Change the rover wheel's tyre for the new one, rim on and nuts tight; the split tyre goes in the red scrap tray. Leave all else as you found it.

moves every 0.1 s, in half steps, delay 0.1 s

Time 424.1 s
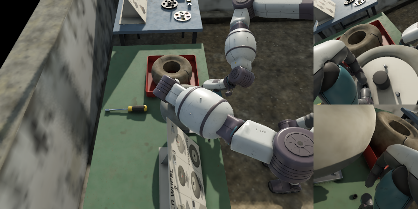C553 R557751444491599490424500566006t525539633i526577635m509554593e608674541 L514717419515599500515498401003t526459634i527427636m509444578e584648317

L502498494502436504500m500501507e525448449
L502500496502438502500m500500507e517430468
L502498498502444502500m499500507e512420484
L504500498500450502500m499501506
L502496498500452502500m500501505
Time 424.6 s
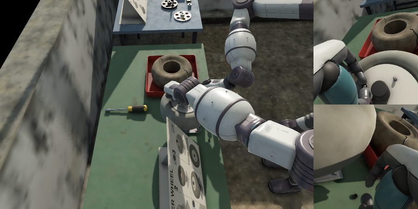C553 R557752444491599490424500566006t525539633i526577635m509554593e608674541 L514717419511599509566499425002t525458634i527426636m509445588e589633306

L502498498500454502500e504468500
L502500498500466502500m500500502
L500500498500484502500
Lt501499500
hold
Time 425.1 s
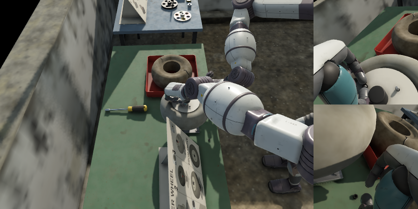C553 R556751444491599490424500566006t525539633i526577635m509554593e608674541 L515717418508599512585500447001t524458634i527426636m508446593e590625306

Li500501500
Lt500496500i500504500
Lt500495500i500505500
Li501505500
Lt500496499i500500499
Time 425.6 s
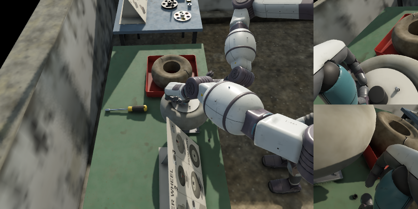C553 R556751444491599490424500566006t525539633i526577635m509554593e608674541 L515717419507599512585500447000t524454634i527429636m508446593e590624306

L502500500500502500500t501498498i501503498
Lt501497498i501504497m500500497
Li501506497m500500496
hold
L500500500t501496498i501506497m500500496
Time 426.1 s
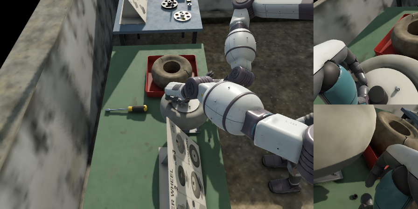C553 R556751444491599490424500566006t525539633i526577635m509554593e608674541 L515717419507599512584500446000t524453633i527429636m508446590e590624306

L500500500500502500500i501507497m500500496
L500502500500514500500t501495498m500500496
L500502502500532500500m500500496
L498500502500544500500m500500496e500546492
L498502502500548500500t501494497i501507496m500500496
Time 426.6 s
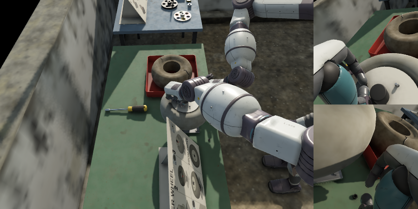C553 R556751444491599490424500566006t525539633i526577635m509554593e608674541 L514717419509599510574500433000t524454633i527429636m508445584e590626305

L498502502500550500500t502493496i502509495m500500497
L498502502500556498500t502492495m500499497
L498502502500562498500t501491495i502510495
L498502504502564500500t501490495e479552543
L500502504500572500500
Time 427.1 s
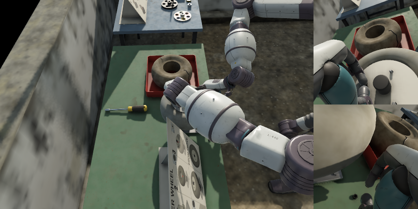C553 R556751444491599490425500566006t525539633i526577635m509554593e608674541 L514717419513599504530500405000t524454633i527430636m508444579e588643308

L500502506498584500500e464534589
L500504506498594498500
L500504506498600498500e460510633
L502504506498604500500
L502504508496606500500e474492651
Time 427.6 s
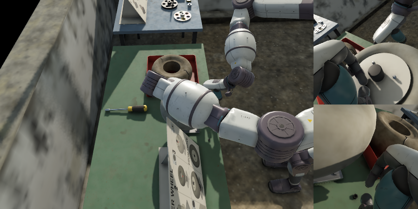C553 R556752444491599490424500566006t525539633i526577635m509554593e608674541 L514717420512599494449501414000t524454633i527430636m508444579e579651333

L502502506496578500500e483488615
L502502504494536500500
hold
hold
L500500500500500500500
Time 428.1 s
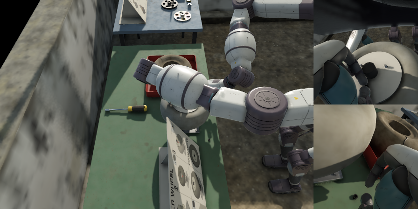C553 R556751444491599490424500566006t525539633i526577635m509554593e608674541 L514717420508599490416501446000t525455634i527431636m508444579e575650355

hold
hold
hold
hold
L500502500496500502500t500494497i501505497
L500502500494492502500t500499500i500501500
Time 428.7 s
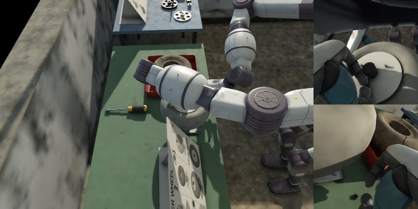C553 R556751444491599490424500566006t525539633i526577635m509554593e608674541 L514717421508599490416502446000t525455634i527431636m508444579e575651355

L498504498496454500500t500501500i500499500
L496504494498416500500t500501500e517504387
L498502490498398502500t500501499i500497500
L500500488500394502500e538492349
L500498490502396502500t501503500i500497500e542486361
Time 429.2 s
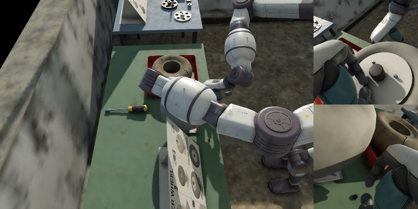C553 R556751444491599490424500566006t525539633i526577635m509554593e608674541 L514717420513599493463498407000t524457634i527429636m508444579e578651336

L500496494504402502500e543474381
L502500494504416502500t500501500i499498500m500500501
L502500494504428504500t499499500m500501507
L502500496502436504500m500502509e523446451
L502498496502440502500m500502509e515426472
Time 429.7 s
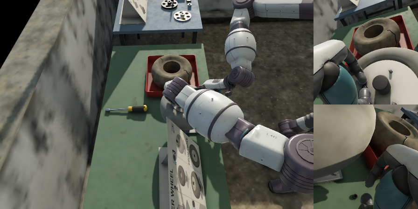C553 R556751444491599490424500566006t525539633i526577635m509554593e608674541 L514717419513599505540499409002t524458633i527426636m508445583e587643309

L502498498500446502500m500500507e510414490
L502498498500450502500m500500503
L504500498500452502500m500499503
L504498496500454502500e506468498
L502498498500468502500m500499502
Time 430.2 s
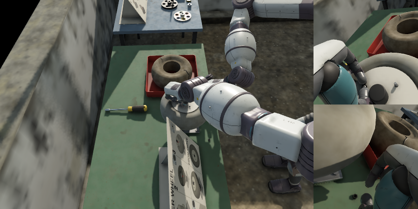C553 R556751444491599490424500566006t525539633i526577635m509554593e608674541 L515717419509599511579499438001t524458634i527426636m509446591e589624307

L500500498500486502500
hold
Lt501500500
Li500501500
Lt501496500i501504500
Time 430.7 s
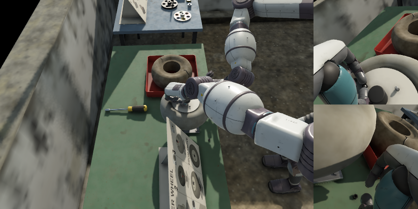C553 R556751444491599490424500566006t525539633i526577635m509554593e608674541 L515717418508599512585500447001t523457633i527426636m509445593e590623306

Lt501495500i501505500
Li501506500
Lt501496500i500500499
Lt500500499
Lt501497498i501505497m500500499
